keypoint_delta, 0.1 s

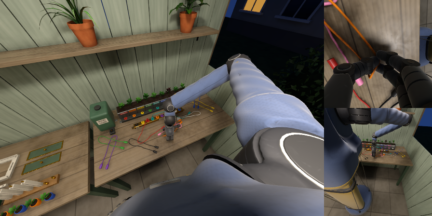R 55 856 426, 1 100 0, 16 0 -99, 0, tips 0 -8 176, 15 5 178, -15 2 177. Base. Camera 1736, 0 75 66, 100 0 0

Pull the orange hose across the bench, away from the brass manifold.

R501514500498501505500501496t500522488i500481491m500485492 B500500500
